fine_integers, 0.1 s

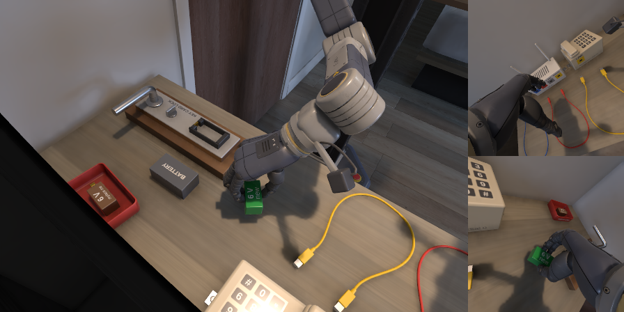R 568 18 818, 0 0 -100, 64 -77 0, 26, tips 15 27 124, 24 68 125, 6 68 125, -10 41 58, -21 40 53. L 506 353 985, 0 0 -100, -100 0 0, 96, tips 15 12 123, 21 -106 124, 4 -106 125, -13 -107 122, -28 -104 102. Base. Camera 825 138 1288, -51 -33 -79, -59 81 4
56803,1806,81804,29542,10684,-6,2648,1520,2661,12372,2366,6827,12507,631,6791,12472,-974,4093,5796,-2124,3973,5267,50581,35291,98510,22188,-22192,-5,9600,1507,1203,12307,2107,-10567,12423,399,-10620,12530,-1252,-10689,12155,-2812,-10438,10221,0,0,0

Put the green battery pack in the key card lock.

56195,690,85239,28829,12465,-26,1192,1518,3859,12073,2332,6188,12307,600,6148,12268,-983,4127,5741,-2123,4075,5111,50552,35277,98528,22200,-22202,19,9600,1507,1203,12307,2107,-10567,12423,399,-10620,12530,-1252,-10689,12154,-2812,-10438,10221,-19,8,-2
